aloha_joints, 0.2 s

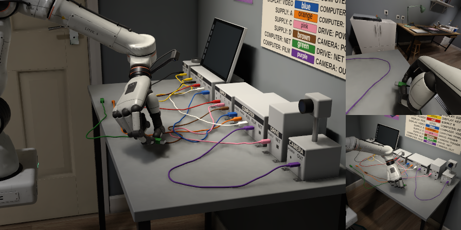R joints 9 7 110 -70 88 125, 521 -251 839, 30 -27 -91, -70 -72 -2, 0, tips 22 52 154, 26 82 157, 9 64 89, -14 61 79, -31 60 72. Torso joints 290. Base. Camera 268 -1483 1327, 23 92 -31, 97 -24 -1
[0.155, 0.129, 1.919, -1.220, 1.537, 2.178, 0.00, 0.022, 0.052, 0.154, 0.026, 0.082, 0.157, 0.009, 0.064, 0.089, -0.014, 0.061, 0.079, -0.031, 0.060, 0.072, 0.290, 0.000, 0.000, 0.000]

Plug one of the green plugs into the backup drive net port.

[0.170, 0.132, 1.918, -1.232, 1.518, 2.181, 0.00, 0.026, 0.071, 0.144, 0.030, 0.062, 0.145, 0.009, 0.064, 0.088, -0.014, 0.061, 0.079, -0.030, 0.059, 0.072, 0.290, 0.000, 0.000, 0.000]
